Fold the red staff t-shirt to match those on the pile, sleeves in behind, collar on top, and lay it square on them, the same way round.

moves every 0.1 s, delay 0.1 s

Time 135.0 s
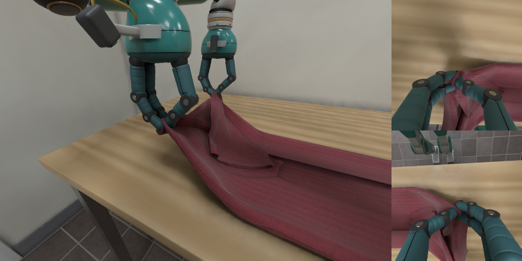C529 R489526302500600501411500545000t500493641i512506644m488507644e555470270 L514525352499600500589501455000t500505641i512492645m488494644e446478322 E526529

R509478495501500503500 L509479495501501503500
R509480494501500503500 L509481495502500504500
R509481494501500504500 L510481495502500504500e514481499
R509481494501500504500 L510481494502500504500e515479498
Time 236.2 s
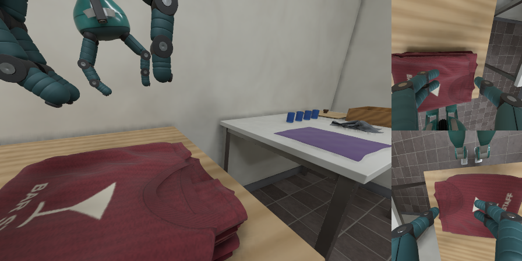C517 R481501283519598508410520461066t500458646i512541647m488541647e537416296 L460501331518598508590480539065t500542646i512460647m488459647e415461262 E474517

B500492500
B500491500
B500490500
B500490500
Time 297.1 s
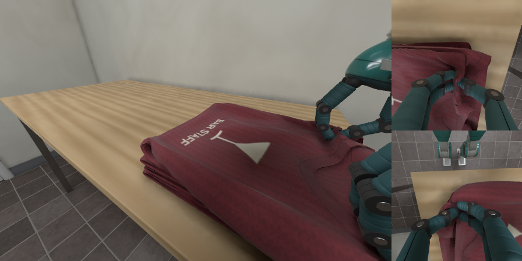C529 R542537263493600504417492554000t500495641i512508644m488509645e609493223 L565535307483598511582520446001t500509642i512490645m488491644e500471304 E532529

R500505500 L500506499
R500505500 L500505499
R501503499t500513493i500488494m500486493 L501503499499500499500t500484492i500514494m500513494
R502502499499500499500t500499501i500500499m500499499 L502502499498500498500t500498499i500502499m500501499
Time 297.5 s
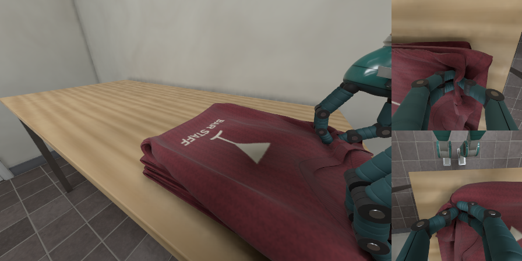C529 R542538263493600504417492554000t500495641i512508644m488509645e609494223 L565537307484598511582520446001t500509642i512490645m488491644e501472304 E532529

R504501498499500498500t500488504i500508502m500508501 L503501499497500497500t500509503i500493502m500493502
R504501498499500498500t500486504i500509502m500509501 L504500499497500496500t500511503i500491502m500490502
R503501498499500498500t500483504i500512503m500511502 L503500499498500496500t500512503i500490502m500489502
R502500499t500491502i500510502m500510502 Lt500511502i500491501m500493501
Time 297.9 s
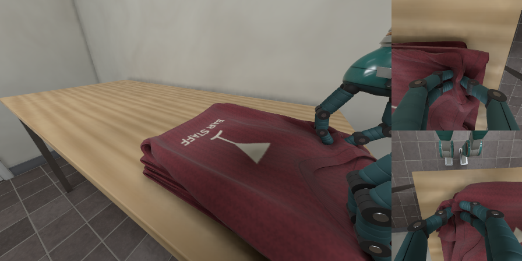C529 R543539262495600503416495554016t500482645i512515646m488516646e609494223 L566537306489599507583513446017t500518645i512483646m488483646e499473305 E532529

R502500499t500492501i500511501m500510501 L501501499499500499500t500510502i500492501
Rt500497500i500511501m500510501 L502501499499500499500t500510501i500492500m500496500
R501501499i500509501 L502501499499500499500t500509501i500493500
R501501499t500499499i500509500m500507500 L502501499499500499500t500509500i500493500m500496500
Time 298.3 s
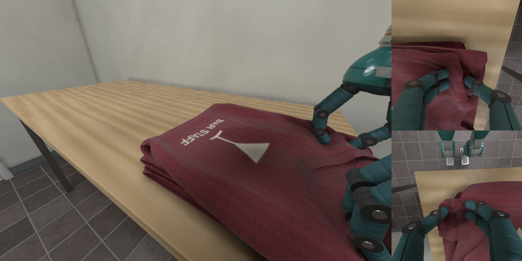C529 R544539261496600503416495554032t500476646i512524647m488524647e609493223 L567537306490599506583512445029t500524646i512476647m488479646e498473306 E532529

R502501499t500499500i500506500 L502501498t500508500
Rt500497500i500506500m500506500 L502501498500500499500t500509500i500495500m500497500
R502500499m500504500 Lt500507501
Rt500497500i500505500m500504500 L501501499499500499500t500507501i500496500m500497500
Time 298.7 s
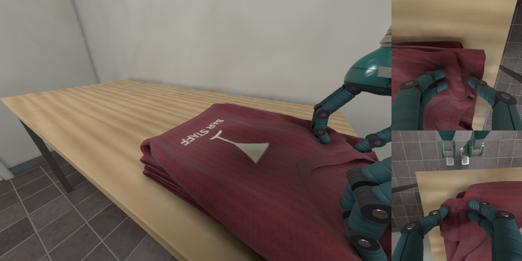C529 R544539261496600503416495554038t500474646i512530646m488530646e610493222 L567537306492599506583510445040t500530645i512471647m488476646e498473306 E532529

R502501499i500503500 L502501499t500504500i500498500m500501500
Rt500497500i500504500m500503500 L502501499t500500499i500501500m500502500
R502501499500501501500i500502501 L502501498t500498500m500501500
Rt500496500i500503501m500503501 L502501498500500499500t500500501i500501500m500497500
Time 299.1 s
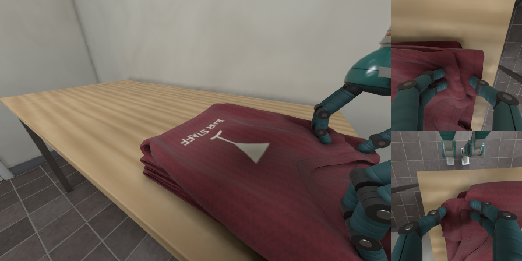C529 R545539260495600503417494555045t500471646i512533646m488533646e611493220 L568537305492600505583509445041t500531645i512470646m488476646e498473306 E532529

R502500499 L503501498i500499500m500494500
R502500499t500496500i500504500m500503500 Lt500503501m500493500
R502501499t500497500i500503500 Lm500494500
R502501499501500500500t500496500i500504500m500504500 Lt500504500i500499500m500495500
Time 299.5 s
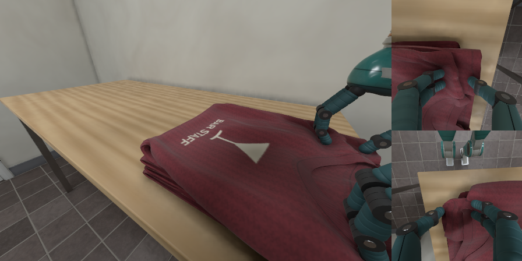C529 R546539260495600503417494555052t500467646i512536647m488535647e611493219 L569537305493600505583508445043t500529645i512469646m488470646e499474305 E532529

R502501499i500503500m500503500 Lt500505500
R503501499t500496500i500504500m500504500 Lt500505501
R503501499 Lt500505501
R502500499 Lt500505501
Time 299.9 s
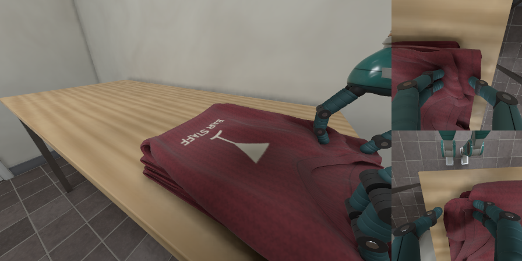C529 R547539259495600504417493555059t500463646i512539647m488539647e612493218 L569537305493600505583508445045t500531645i512469646m488467646e499474305 E532529

R501497500 Lt500505501m500500501
R501494500t500499500
R501491500i500499500m500498500 Lt500506501i500499501
R500488500i500498500
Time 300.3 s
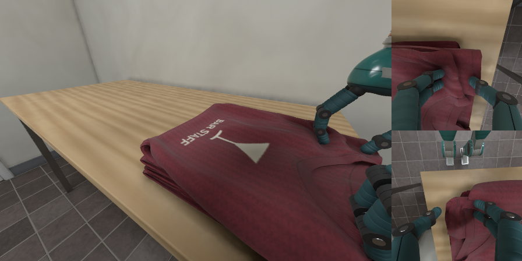C529 R547537259495600504417493555061t500462646i512540647m488540647e612492218 L569537305493600505583508445045t500531645i512469646m488468647e499474305 E532529

R500486500i500497500m500497500
R500487500m500498500 Lm500501500
R500489500 Lt500505501
R500492500
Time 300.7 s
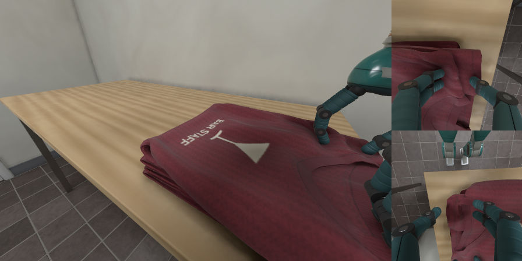C529 R547531259495600504417493555059t500462646i512537647m488537647e613489219 L569537305493600505583508445047t500533645i512469647m488469647e499474305 E532529

Li500499500
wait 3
Lt500503501
hold
Lm500500499
hold
Lt500503500
Li500499499
hold
hold
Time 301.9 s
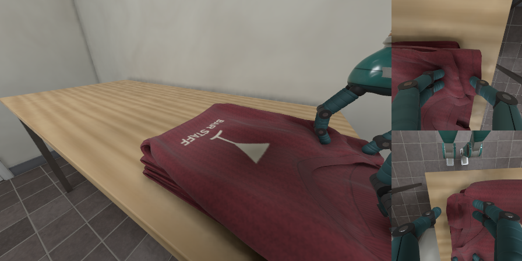C529 R547530259495600504417493555058t500462646i512537647m488537647e613488219 L569537305494600505583508445046t500533646i512469646m488469646e499473305 E532529

L500500500499500499500i500498500
L501499500498500498500
L500499500498500497500m500500501
L499499501498500497500t500497500i500502501m500502501
L499499502t500489498i500507499m500507499
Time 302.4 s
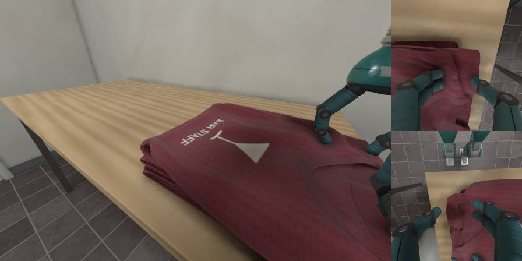C529 R547530259495600504417493555058t500462646i512537647m488537647e613488219 L569537304496600503583505445050t500535646i512468646m488469646e497474307 E532529

L499500501499500499500t500477494i500516497m500515496
L498500501t500468487i500525492m500524492
L498500502t500474490i500522494m500521494
L498500502t500487496i500513497m500513497
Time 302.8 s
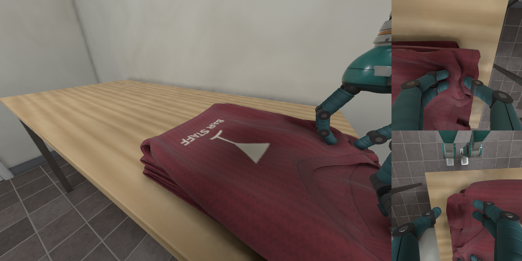C529 R547530259495600504417493555058t500462646i512537647m488537647e613488219 L568537305498600501584502445017t500515641i512481644m488482643e495474308 E532529

L498500501500500499500t500499502i500504501m500504501
L498500501t500504504i500500502m500499502
L498500501499500499500t500510505i500494503m500493503
L498499502499500499500t500515506i500490503m500489504
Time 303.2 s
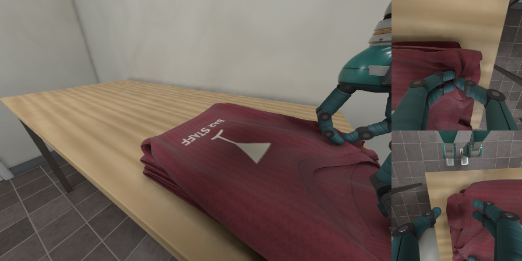C529 R547530259495600504417493555058t500462646i512537647m488537647e613488219 L567537306499600501584501445001t500508640i512489643m488490643e494474310 E532529

L498499502499500499500t500511505i500492503m500491504
L498499502499500499500t500507503m500495502
L498499501499500498500
L498499501t500494498i500504499m500505499
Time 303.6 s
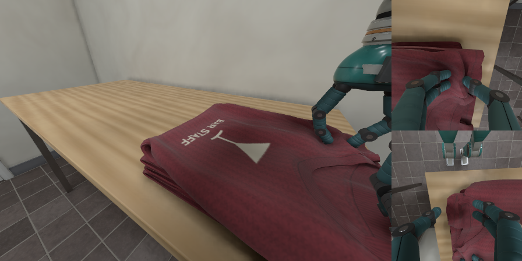C529 R547530259495600504417493555058t500462646i512537647m488537647e613488219 L567536306501600499584499445022t500520645i512481646m488481647e492474311 E532529

L498499501t500488495i500509497m500509497
L498498501500500501500t500480492i500515495m500515495
L499498501t500477488i500519492m500519492
L499499501501500502500t500480489i500518492m500518492
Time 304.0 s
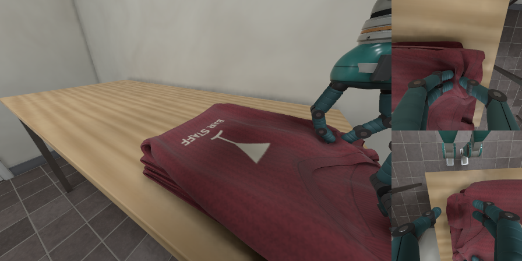C529 R547530259495600504417493555058t500462646i512537647m488537647e613488219 L566536306501600499584498445004t500510642i512488644m488489644e491474312 E532529

L498499501502500502500t500481490i500517493m500516493
L498499501502500502500
L498499502501500502500m500516493
L499499501501500502500t500480489i500518492m500517492
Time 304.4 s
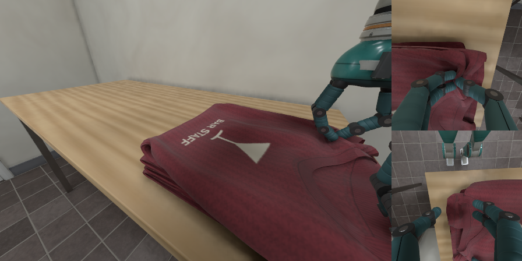C529 R547530259495600504417493555058t500462646i512537647m488537647e613488219 L565535307499600501584501445000t500506641i512491644m488492644e492473311 E532529

Lt500480488
L500500500m500518491
Lt500479488i500519491
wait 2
Lt500479487m500519491
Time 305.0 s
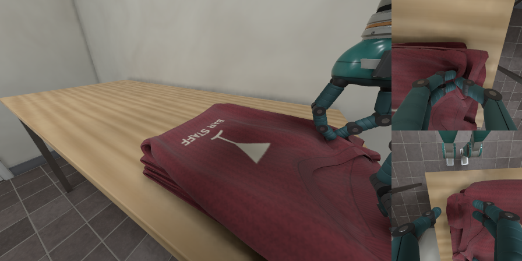C529 R547530259495600504417493555058t500462646i512537647m488537647e613488219 L565535307497600502584503445000t500506642i512491645m488492645e492472311 E532529

Li500520490
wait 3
L500500501
L501500502
L502500503
L503500503
L503500503
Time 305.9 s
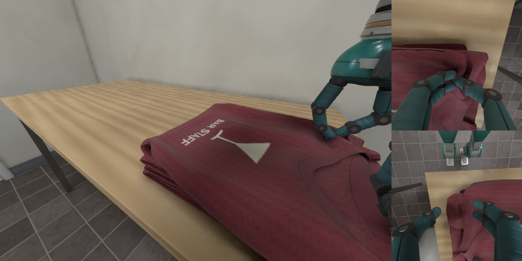C529 R547530259495600504417493555058t500462646i512537647m488537647e613488219 L565535308497600502584503445000t500506642i512491645m488492645e493473311 E532529

L503500503
L503500504
L503500504
L504500504
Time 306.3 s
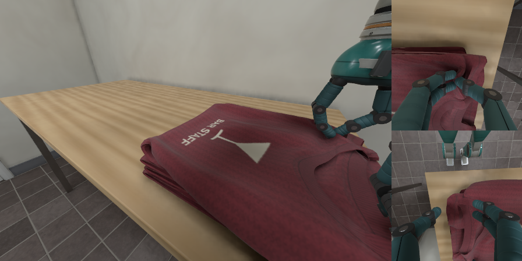C529 R547530259495600504417493555058t500462646i512537647m488537647e613488219 L566535310497600502584503445000t500506642i512491645m488492645e494473310 E532529

L504500504
L504500504
L503500504
L503500504
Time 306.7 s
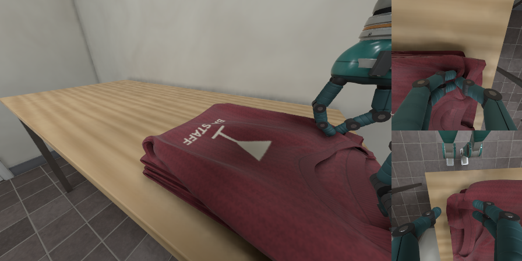C529 R547530259495600504417493555058t500462646i512537647m488537647e613488219 L568534311497600502584503445000t500506642i512491645m488492645e495473308 E532529

L504500504
L504500504
L504500504
L503500504
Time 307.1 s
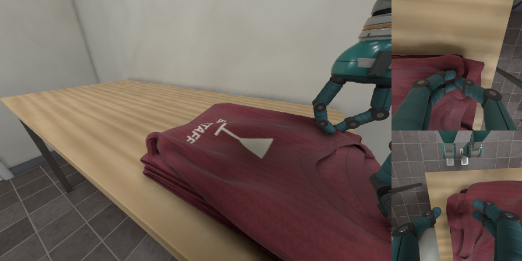C529 R547530259495600504417493555058t500462646i512537647m488537647e613488219 L570534313497600502584503445000t500506642i512491645m488492645e497473307 E532529

L503500503
L503500503
L503500503
L502500503
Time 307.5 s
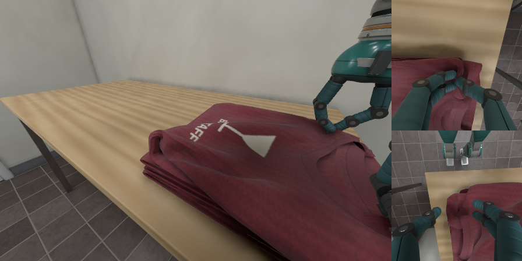C529 R547530259495600504417493555058t500462646i512537647m488537647e613488219 L571534315497600502584503445000t500506642i512491645m488492645e498473306 E532529

hold
L501501501
hold
hold
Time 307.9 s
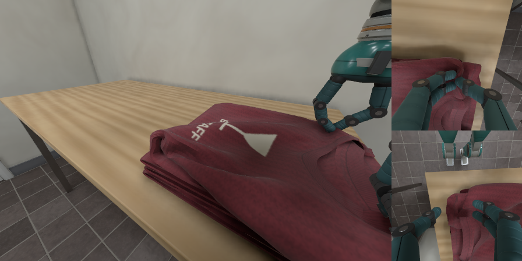C529 R547530259495600504417493555058t500462646i512537647m488537647e613488219 L572534315497600502584503445000t500506642i512491645m488492645e499473305 E532529

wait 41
L499501501
L498502501
L498503501
hold
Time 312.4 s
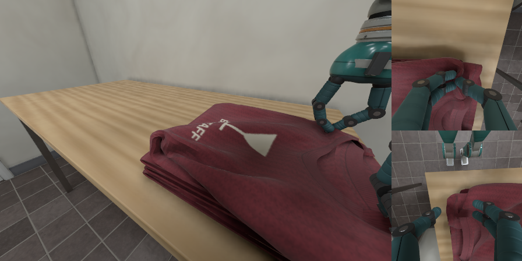C529 R547530259495600504417493555058t500462646i512537647m488537647e613488219 L571535315497600502584503445000t500506642i512491645m488492645e499473305 E532529

L499502500
L498502500
L498502501
L498502501
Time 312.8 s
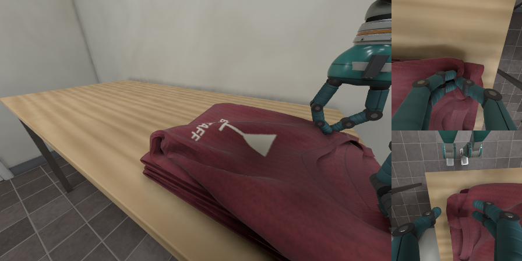C529 R547530259495600504417493555058t500462646i512537647m488537647e613488219 L570536315497600502584503445000t500506642i512491645m488492645e498473306 E532529

L499502500
L500502499501500502500t500486492i500514494m500513494
L502502499501500503500t500500499i500502499m500501499
L504502498502500504500t500512504i500492502m500491502
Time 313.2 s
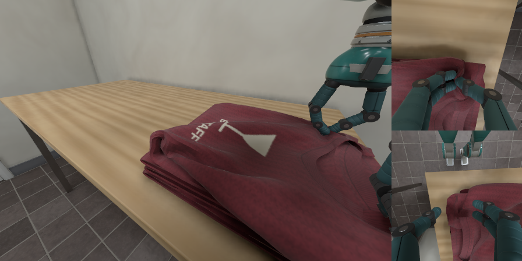C529 R547530259495600504417493555058t500462646i512537647m488537647e613488219 L570536316496600502584504445000t500506642i512491645m488492645e498474306 E532529

L504503497503500504500t500512504
L503502497503500504500t500516504i500488502m500487502
L502502498t500509501m500491501
L502502498t500511501i500488501m500490501
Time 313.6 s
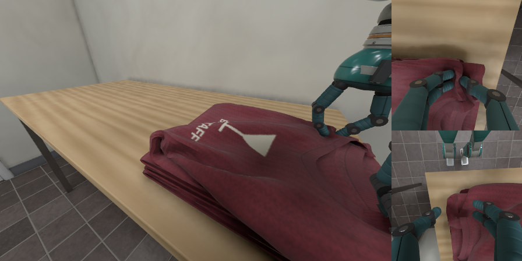C529 R547530259495600504417493555058t500462646i512537647m488537647e613488219 L572537315490599506583512446016t500518645i512484646m488484646e504474300 E532529

L502502499t500509501i500489501m500492501
L502502499t500510501i500489501m500491501
Lt500509500i500490500m500491500
L501501499t500508500
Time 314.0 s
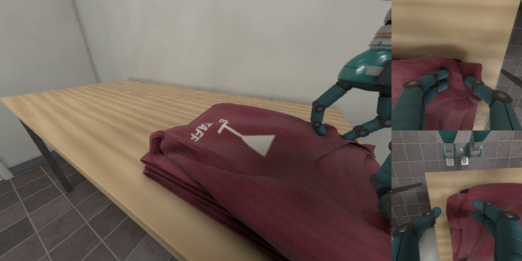C529 R547530259495600504417493555058t500462646i512537647m488537647e613488219 L572537314490599507583512446031t500525645i512476646m488477647e505474299 E532529

L501501499499500499500t500508500i500492500m500493500
L501501499t500503500i500496501m500497500
L501501500499500499500t500490498i500506499m500507499
L502501499t500480495i500514498m500515497
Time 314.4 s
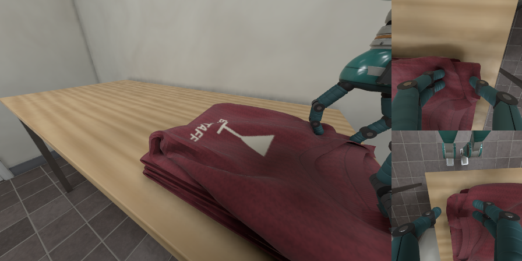C529 R547530259495600504417493555058t500462646i512537647m488537647e613488219 L573537314491599506583511446045t500532645i512470646m488470646e505474299 E532529

L502501499499500499500t500472491i500521495m500521494
L502500499t500484495i500514497m500514497
L502500499t500494499i500507499m500506499
L502500499500500499500t500506503i500497501m500497502
